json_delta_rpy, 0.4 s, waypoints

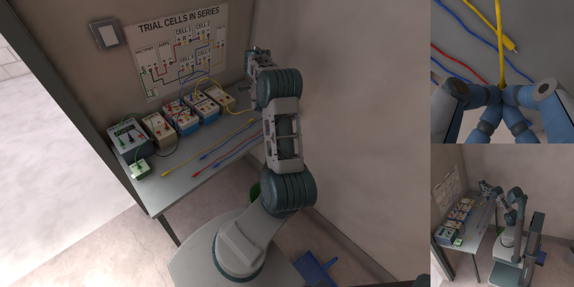R 476 -474 106, -5 -24 -97, 11 -96 24, 4, tips 0 -14 156, 13 0 157, 0 10 154, -9 0 154. Base. Head -34 50. Camera 4 120 696, 53 -36 -77, -56 -83 0

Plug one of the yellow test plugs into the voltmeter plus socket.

{"arm": {"position": {"x": 55.3, "y": 44.6, "z": 40.7}, "rotation": {"roll": 18.3, "pitch": -21.0, "yaw": -10.7}, "grip": 0.00, "thumb": {"thumb_x": 0.0, "thumb_y": 28.0, "thumb_z": -19.6}, "index": {"index_x": -40.6, "index_y": 0.0, "index_z": -34.0}, "middle": {"middle_x": 0.0, "middle_y": -33.8, "middle_z": -28.6}, "ring": {"ring_x": 33.8, "ring_y": 0.0, "ring_z": -29.6}}}
